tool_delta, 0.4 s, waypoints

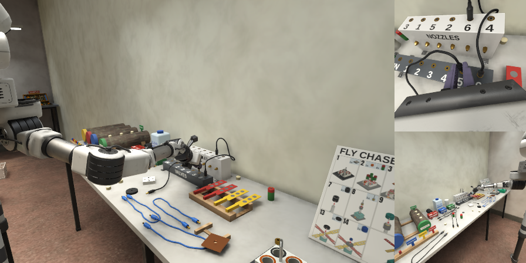R -15 421 1141, 38 62 69, 87 0 -49, 13. Base. Camera 504, -1 22 98, 100 4 0

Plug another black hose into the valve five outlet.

R492500506500500500487 B500500500
